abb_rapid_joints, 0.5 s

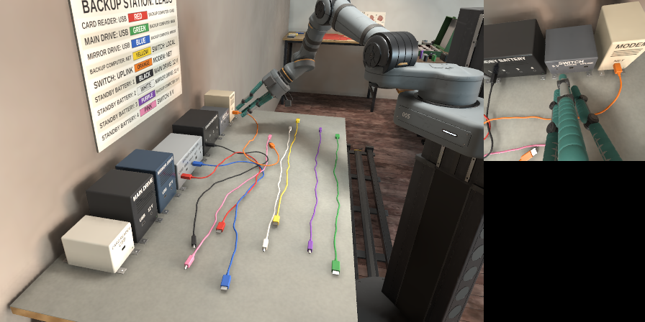R joints 38 55 66 85 -81 -50 24, 366 -618 96, 67 -34 -66, -9 -92 38, 26. Torso joints 833. Base. Camera 900 618 552, -35 -82 -45, -92 39 1
MoveAbsJ [37.6,54.5,65.5,85.0,-81.2,-49.9,23.5], vmax, fine, tool0;
g_MoveTo 26.1;
Set_torso [833.0];
Set_base [0.0,0.0,0.0];

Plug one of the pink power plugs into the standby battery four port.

MoveAbsJ [28.1,59.2,60.9,96.5,-81.6,-53.9,14.7], vmax, fine, tool0;
Set_torso [830.2];
Set_base [0.1,0.1,0.0];
